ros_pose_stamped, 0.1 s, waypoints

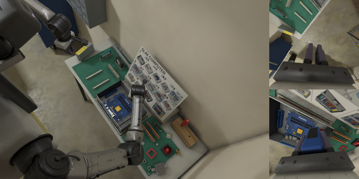R 558 -132 189, 12 7 -99, 49 -87 0, 42. L 391 231 462, 0 0 -100, -91 -41 0, 12. Base. Camera 178 -395 1254, 35 27 -90, 72 -69 8
right_pose: {position: {x: 0.5581, y: -0.1323, z: 0.1891}, orientation: {x: -0.965, y: -0.254, z: -0.069, w: 0.021}}
right_gripper: {position: 0.0418}
left_pose: {position: {x: 0.3906, y: 0.2307, z: 0.4624}, orientation: {x: 0.839, y: -0.543, z: 0.001, w: 0.002}}
left_gripper: {position: 0.0119}
base: {forward: 0.0000, left: 0.0000, turn_left: 0.000}

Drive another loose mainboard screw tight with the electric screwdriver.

right_pose: {position: {x: 0.5571, y: -0.1319, z: 0.1948}, orientation: {x: -0.959, y: -0.273, z: -0.073, w: 0.021}}
right_gripper: {position: 0.0319}
left_pose: {position: {x: 0.3899, y: 0.2308, z: 0.4626}, orientation: {x: 0.842, y: -0.539, z: 0.005, w: 0.007}}
